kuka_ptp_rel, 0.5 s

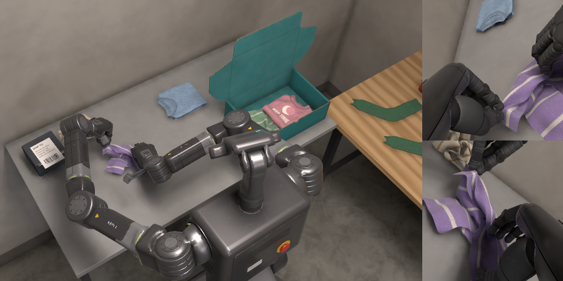R joints 74 4 -98 88 18 -88 100, 528 67 25, 29 -3 -96, 95 -13 29, 54, tips 15 13 124, 21 82 125, 4 81 125, -12 82 122, -28 84 109. L joints 75 24 -62 52 90 -68 -45, 637 139 81, 0 0 -100, -44 90 0, 0, tips 16 -36 125, 22 -49 125, 4 -48 126, -13 -47 121, -27 -49 109. Torso joints 285. Base. Camera -447 487 1560, 48 -36 -80, -57 -82 3

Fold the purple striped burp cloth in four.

R: PTP_REL {A1 -0.13, A2 -0.02, A3 -0.08, A4 0.88, A5 0.29, A6 -0.35, A7 -0.49}
R: GRIP(54.8)
L: PTP_REL {A1 -0.06, A2 0.03, A3 0.01, A4 0.03, A5 0.00, A6 0.03, A7 -0.03}
